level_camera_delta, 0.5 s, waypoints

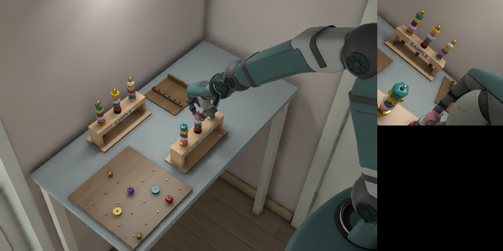R 42 947 901, 0 100 0, -71 0 70, 5, tips 15 32 124, 16 60 126, 7 44 68. Base. Camera 1090, 1 74 67, 100 -2 0

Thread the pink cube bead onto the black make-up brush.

R500500500500500500510t500493500i499508500m500499504 B500500500
